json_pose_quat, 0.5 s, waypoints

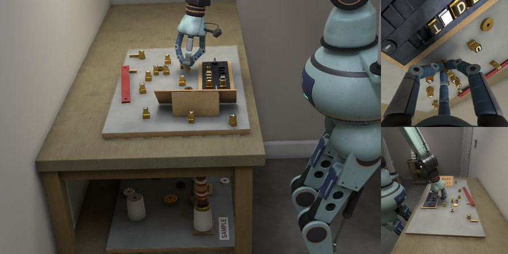R 460 -68 59, 19 16 -97, 87 42 24, 9, tips 0 -10 145, 13 5 146, -13 6 146. Base. Camera 390 1538 722, 4 -87 -49, -100 -2 -4
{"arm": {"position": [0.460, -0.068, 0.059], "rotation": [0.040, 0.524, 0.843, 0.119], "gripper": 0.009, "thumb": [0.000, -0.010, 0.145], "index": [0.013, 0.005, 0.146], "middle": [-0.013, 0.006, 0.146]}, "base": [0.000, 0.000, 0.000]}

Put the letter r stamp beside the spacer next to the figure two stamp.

{"arm": {"position": [0.459, -0.069, 0.059], "rotation": [0.096, 0.500, 0.842, 0.180], "gripper": 0.000, "thumb": [0.000, -0.009, 0.144], "index": [0.007, 0.004, 0.143], "middle": [-0.008, 0.004, 0.143]}}
